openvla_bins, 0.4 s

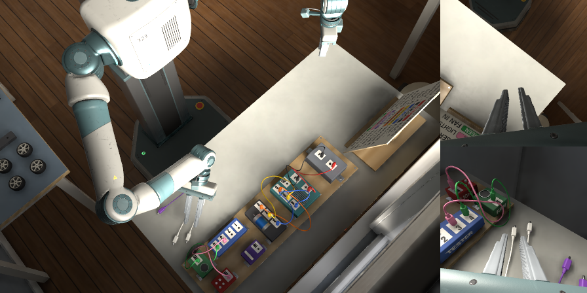R -103 268 1564, -17 90 40, -95 -26 19, 26. L 377 -356 1616, 7 39 92, 4 -92 39, 21. Base. Camera 1589, -7 -38 -92

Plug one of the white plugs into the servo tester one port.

122 156 138 129 129 130 51 128 128 128 128 128 128 42 128 128 128
